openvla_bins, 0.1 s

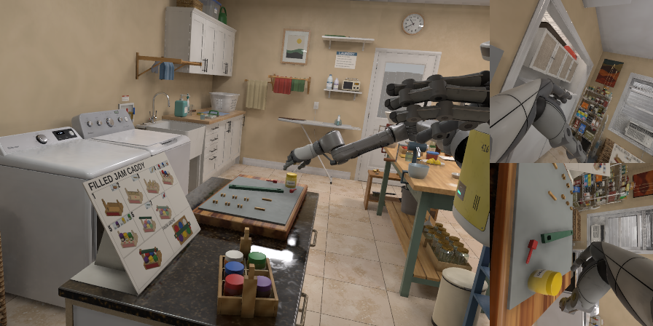R 223 23 1685, -31 51 80, -93 0 -36, 40, tips 12 12 134, 16 89 136, 7 47 80, -11 43 71. L 217 -61 468, -78 14 61, 62 29 73, 104, tips 9 10 133, 25 -112 135, 6 -113 135, -11 -113 131. Base. Camera 1465, 9 -97 -23

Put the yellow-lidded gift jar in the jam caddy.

128 130 129 128 128 128 98 128 128 128 128 128 128 128 128 128 128 128 128 128 128 128 128 128 128 255 128 128 128 128 128 128 128 128 128 128 128 128 128 128 128
